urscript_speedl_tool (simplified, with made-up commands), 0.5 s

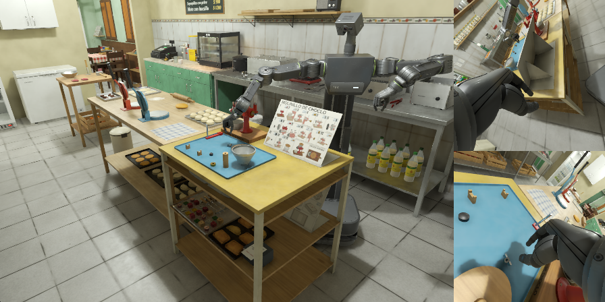R -10 657 1703, 0 100 0, -83 0 56, 11, tips 13 23 105, 12 56 105, 6 37 62, -8 34 55, -18 33 50. L 763 471 1477, 0 100 0, 97 0 -24, 7, tips 12 -26 104, 13 -53 105, 5 -37 62, -8 -34 55, -18 -33 50. Base. Camera 765, -1 42 91, 100 3 0

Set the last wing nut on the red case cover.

right: speedl(in_tool([-0.001, -0.002, 0.041, -0.01, -0.01, 0.00]), a=5)
right: rq_move(216)
right: set_thumb([0.000, 0.000, 0.000])
right: set_index([0.000, 0.000, 0.000])
right: set_middle([0.000, 0.000, 0.000])
right: set_ring([0.000, 0.000, 0.000])
right: set_little([0.000, 0.000, 0.000])
left: speedl(in_tool([-0.001, 0.000, 0.000, 0.00, 0.00, 0.00]), a=5)
left: rq_move(234)
left: set_thumb([0.000, 0.000, 0.000])
left: set_index([0.000, 0.000, 0.000])
left: set_middle([0.000, 0.000, 0.000])
left: set_ring([0.000, 0.000, 0.000])
left: set_little([0.000, 0.000, 0.000])
set_base([0.000, 0.000, 0.000])
